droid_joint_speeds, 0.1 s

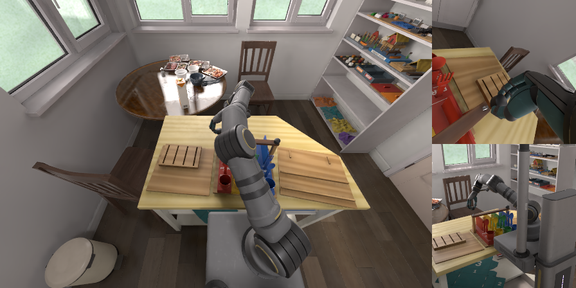R joints -36 55 -57 67 -104 -99 58, 521 146 217, -1 0 -100, -26 96 0, 21, tips 13 21 104, 18 55 105, 3 55 105. Torso joints 585. Base. Head 0 52. Camera 16 159 751, 62 0 -78, 0 -100 0

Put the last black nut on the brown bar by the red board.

[-0.01, 0.11, 0.07, 0.13, 0.04, 0.14, -0.16, 0.92, 0.000, 0.000, 0.000, 0.000, 0.000, 0.000, 0.000, 0.000, 0.000, 0.000, 0.000, 0.000, 0.00, 0.00, 0.00]
